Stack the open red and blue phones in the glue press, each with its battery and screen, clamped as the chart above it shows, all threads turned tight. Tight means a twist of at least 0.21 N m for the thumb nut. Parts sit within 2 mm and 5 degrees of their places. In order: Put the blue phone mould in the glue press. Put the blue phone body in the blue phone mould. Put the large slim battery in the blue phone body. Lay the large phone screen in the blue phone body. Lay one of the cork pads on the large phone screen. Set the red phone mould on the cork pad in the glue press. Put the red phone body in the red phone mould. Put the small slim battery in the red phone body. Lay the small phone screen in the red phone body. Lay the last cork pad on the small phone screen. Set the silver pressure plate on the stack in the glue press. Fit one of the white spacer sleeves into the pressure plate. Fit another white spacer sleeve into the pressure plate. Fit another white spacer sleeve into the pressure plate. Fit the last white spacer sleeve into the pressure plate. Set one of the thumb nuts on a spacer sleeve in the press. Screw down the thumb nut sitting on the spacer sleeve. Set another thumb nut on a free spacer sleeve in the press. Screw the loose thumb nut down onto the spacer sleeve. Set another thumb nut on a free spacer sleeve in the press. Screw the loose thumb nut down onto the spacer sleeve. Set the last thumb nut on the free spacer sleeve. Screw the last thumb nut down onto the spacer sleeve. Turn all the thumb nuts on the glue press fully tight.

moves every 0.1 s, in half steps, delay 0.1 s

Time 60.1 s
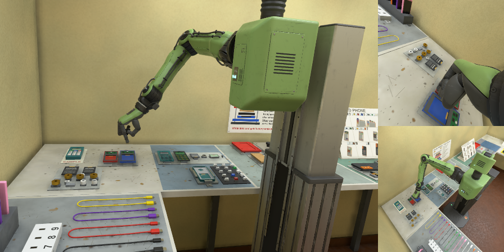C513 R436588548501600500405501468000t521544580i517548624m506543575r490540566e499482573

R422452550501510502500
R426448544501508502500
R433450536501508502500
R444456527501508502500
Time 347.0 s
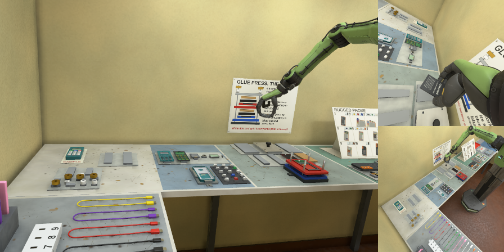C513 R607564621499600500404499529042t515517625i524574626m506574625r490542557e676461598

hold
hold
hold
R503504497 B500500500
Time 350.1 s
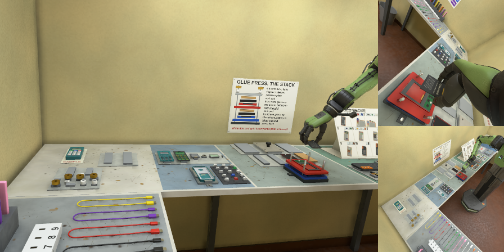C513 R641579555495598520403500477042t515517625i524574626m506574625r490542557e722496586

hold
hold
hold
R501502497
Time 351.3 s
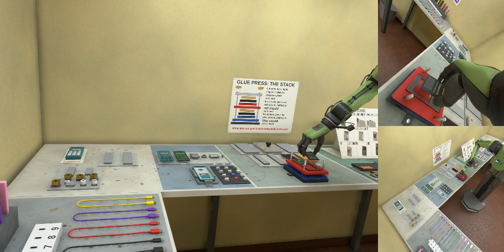C513 R641596555495598520403500476042t515517625i524574626m506574625r490542557e723513586

R497540499e491536509
R499528498e484522514
R499512498e489508509
hold
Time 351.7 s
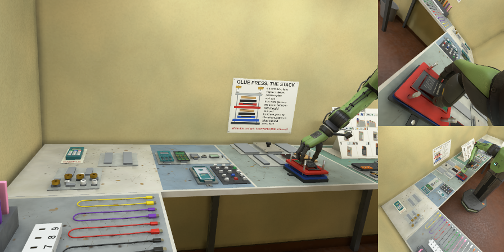C513 R641602555496598520403501476042t515517625i524574626m506574625r490542557e720519588

hold
hold
hold
hold
hold
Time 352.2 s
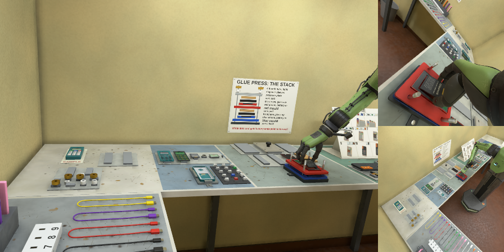C513 R641602555496598520403501476042t515517625i524574626m506574625r490542557e720518588

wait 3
R500504500
R500510500e498508501
R500512500e497510503
hold
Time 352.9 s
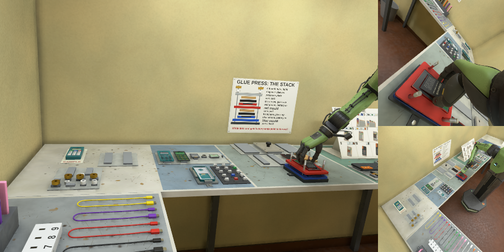C513 R641604555496598520403501476042t515517625i524574626m506574625r490542557e720520588

hold
hold
hold
hold
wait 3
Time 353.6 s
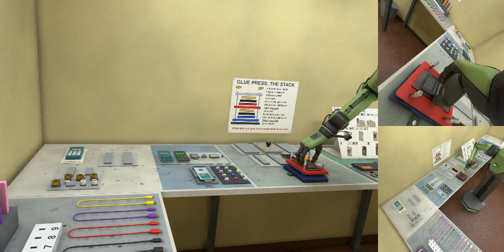C513 R641604555496598520403501476042t514517625i524574626m506574625r490542557e720520588

hold
R499500498
R499500498503500501500
hold
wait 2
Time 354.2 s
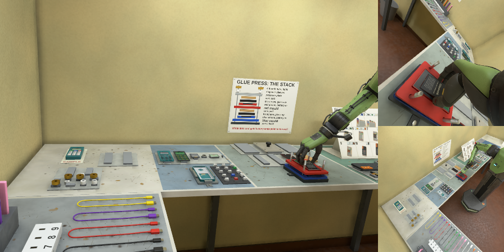C513 R641604555495598521403501476042t514517625i524574626m506574625r490542557e721521587

R499502498503500501500
hold
hold
hold
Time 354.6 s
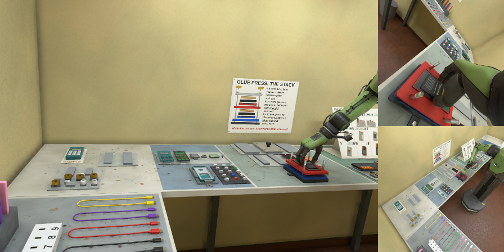C513 R641604555495597522403500476042t514516625i523573626m506573625r490542557e723523585

hold
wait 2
R501498502
R500494500
Re500494500
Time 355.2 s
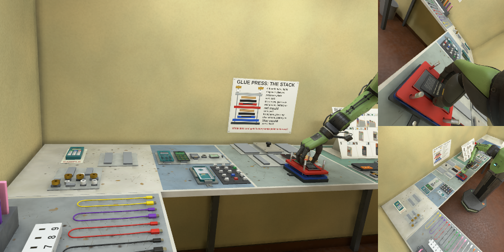C513 R641603555495597522403501476042t514516625i524573626m506573625r490542557e722522586

hold
hold
hold
hold
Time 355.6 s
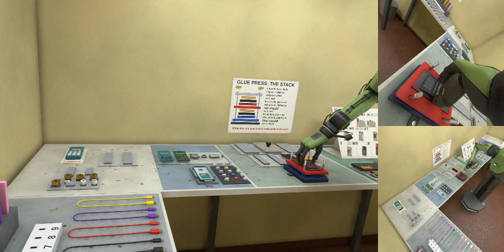C513 R641603555495597522403500476042t514516625i524574626m506573625r490542557e722522586

R498500501500502500500
R498502501503502501500
hold
R500500500
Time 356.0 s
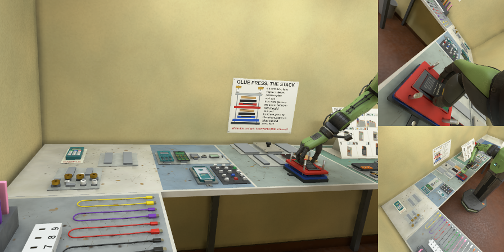C513 R641603555495597523403500477042t514516625i524573626m506573625r490542557e723524584

hold
hold
hold
R500502500498500501500
hold
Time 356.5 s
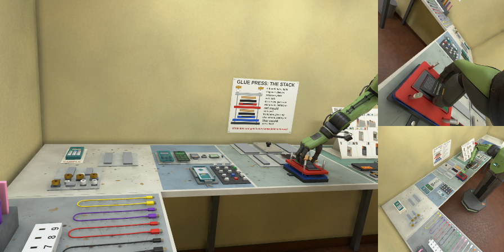C513 R641603555495597523403500477042t514516625i524573626m506573625r490542557e723523585

R502502499
hold
hold
R500500500
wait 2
R499500498502500499500
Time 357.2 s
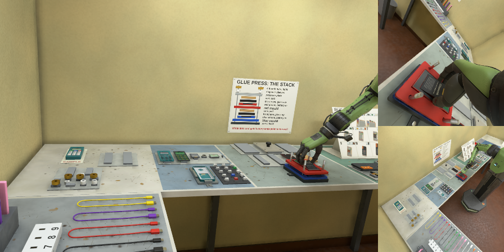C513 R641603555495597522403500477042t514516625i523573625m506573625r490542557e723523584

R500498496506500499500
hold
hold
hold
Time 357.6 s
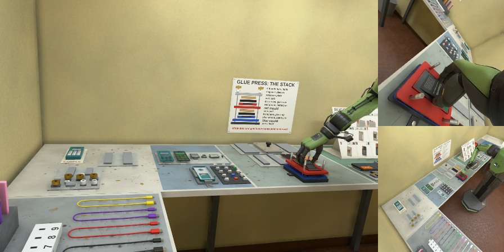C513 R641603554495597525403501477042t514516625i524573626m506573625r490542557e725526582

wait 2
Rt500505500i500498500m500499500
Rt500499500i500499500m500499500
Rt500499500i500502500m500502500
Rt500498500i500503500m500503500
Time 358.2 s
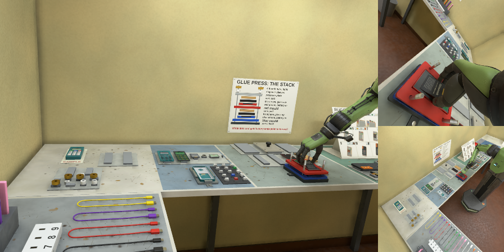C513 R641603554495597525403501477044t514515625i524573626m506573626r490542557e725526583

Rt500497500i500505500m500504500
Rm500503500
Ri500505500
Rt500501500i500506500
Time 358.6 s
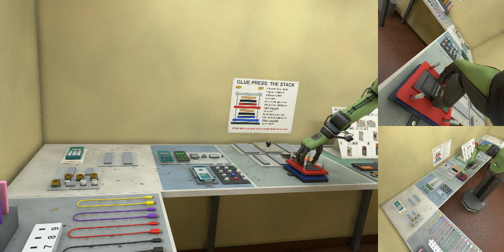C513 R641603554495597525403501477049t514512625i523574625m506577626r490542557e725526583

Rt500501500
Rt500502500m500501500r500499503
Rt501502500r500499505
Ri500499500r500498506
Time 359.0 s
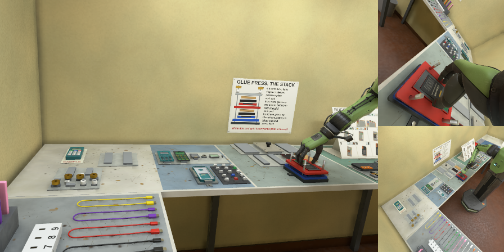C513 R641603554495597525403501477051t514513625i523580625m506578626r490541559e725526583

Rr500499505
Rr500500504
hold
Rr500500501
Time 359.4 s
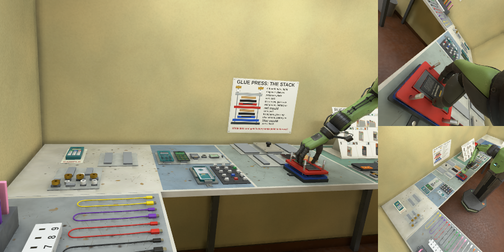C513 R641603554495597525403501477050t515514625i523579625m506579626r490540565e725526583

hold
R500496500
R500484500e500484500
R500470500e503472497
R500468500e503470497
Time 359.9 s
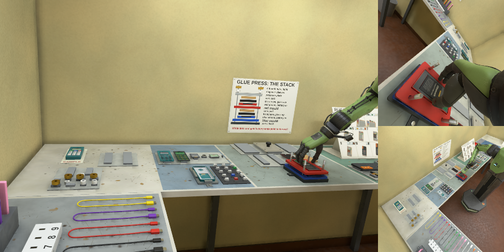C513 R641601554495597525403501477050t515514625i523579625m506579626r490540566e725522583

R502480499e502482499
hold
R500500500
hold
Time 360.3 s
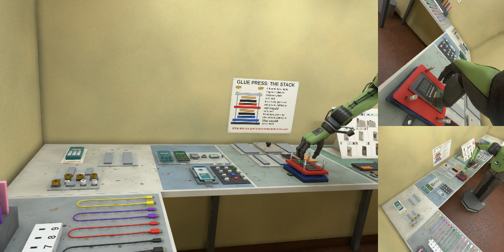C513 R641597554495597525403501477050t515514625i523579625m506579626r490540566e725520582

hold
R500500500t500501500m500499500
R499506507t500509500i500491500m500490500
R498512516t500512500i500488500m500488500
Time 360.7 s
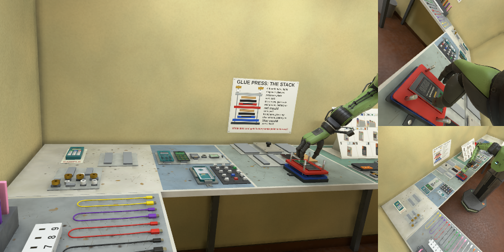C513 R641598555495597525403501477046t515516625i523577625m506576626r490540566e725520583

R496516521t500512500i500488500m500487500
R498514521t500510500i500495500m500494500
R498514521t500505500i500495500m500495500
R497514519t500502499i500499500m500498499
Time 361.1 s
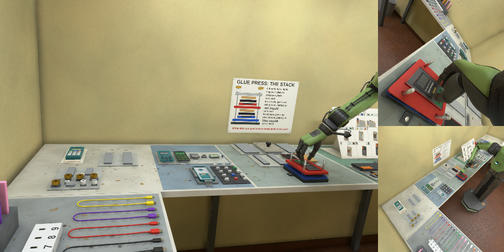C513 R640601559495597525403501477021t515529625i523566625m506564626r490540566e723518584

R498514521t501506498i500496499m500495498r500500499
R498512521t500503499i500499499m500499499r500500501
Rt500506499i500497500m500498500r500500499
R500502504t500505499i500498500m500498500r500500497
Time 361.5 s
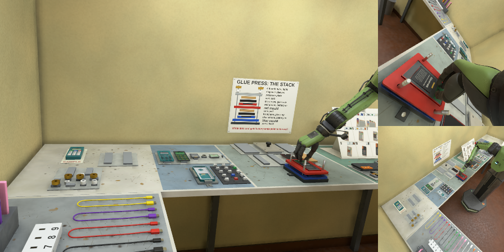C513 R640604563495597525403501477014t515533624i523563625m506561624r490540566e722518585

hold
Rt500496501i500500501m500502500r500500502
R499500498i500501501m500503501r500500503
hold
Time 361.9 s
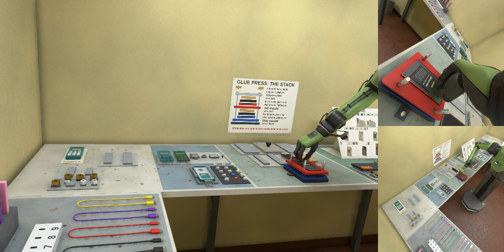C513 R640604563495597525403501477014t515534624i523562626m506561625r490540565e722518585

hold
R501500497
R502498495
hold
R500500496
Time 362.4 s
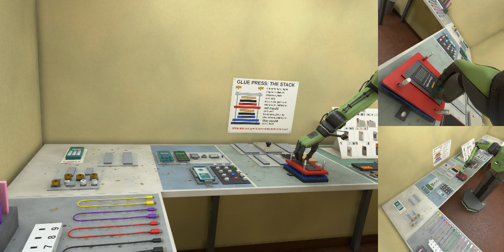C513 R640603563495597525403501477016t515532624i523562626m506562625r490540566e723518585

R502500495
R502500495
hold
hold
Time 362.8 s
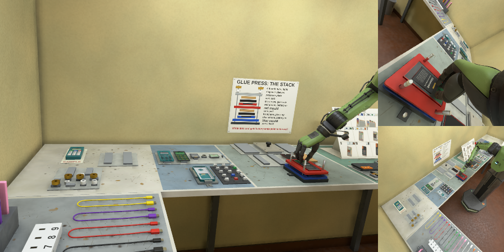C513 R641603562495597525403501477016t515532624i523562626m506562625r490540566e724519584

hold
hold
hold
R499496498
R499482498e500484500
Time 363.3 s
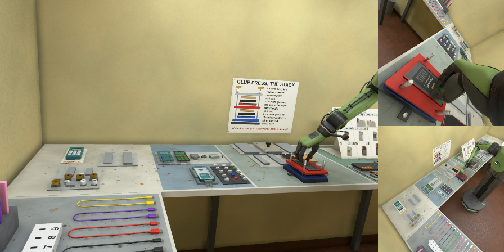C513 R640603562495597525403501477016t515532624i523562626m506562625r490540566e723518584

R500466500e500466500
R500452500e495450504
R502446499e490442511
R502446499e491444510
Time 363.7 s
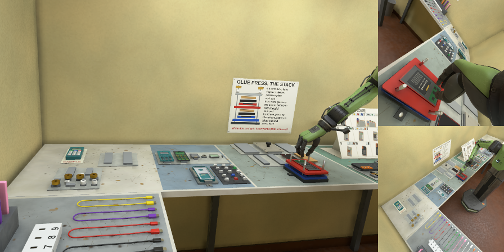C513 R640594562495597525403501477016t515532624i523562626m506562625r490540566e722509585

R500450500e495450504
R501460502e506464493
R502476499e513482485
R502492499e510496489
